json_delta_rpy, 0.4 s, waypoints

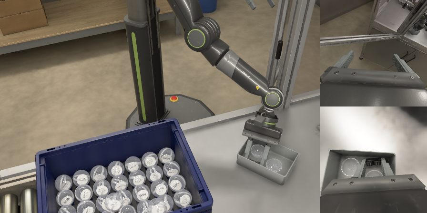R 570 -458 23, 2 -57 -82, -100 -3 0, 41. L 339 299 131, 71 -53 -45, -48 -84 24, 110. Camera 716 -1208 982, -39 61 -69, 87 48 -7

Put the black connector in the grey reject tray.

{"right": {"position": {"x": 0.8, "y": 0.4, "z": 0.9}, "rotation": {"roll": 0.2, "pitch": -0.2, "yaw": 0.0}, "grip": 0.51}, "left": {"position": {"x": 0.3, "y": 0.1, "z": -0.1}, "rotation": {"roll": 0.0, "pitch": -0.1, "yaw": 0.0}}}
